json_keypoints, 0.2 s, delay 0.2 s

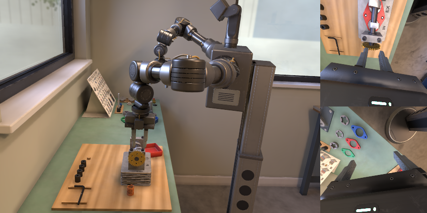R 446 -218 1146, 0 0 -100, -92 39 0, 110. L 357 476 1064, 0 -1 -100, -99 -17 0, 32. Base. Camera 88 1431 1533, 19 -93 -30, -97 -22 6
{"right": {"points": [445.5, -218.5, 1265.6, 505.6, -244.1, 1145.8, 386.2, -192.7, 1145.5]}, "left": {"points": [357.8, 476.3, 1183.5, 331.9, 471.3, 1063.7, 382.9, 479.9, 1063.4]}, "base": [0.0, 0.0, 0.000]}

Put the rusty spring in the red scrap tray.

{"right": {"points": [445.7, -218.6, 1265.6, 505.8, -244.1, 1145.7, 386.3, -192.8, 1145.5]}, "left": {"points": [364.1, 515.1, 1176.2, 350.2, 493.2, 1056.2, 377.9, 536.7, 1056.1]}}
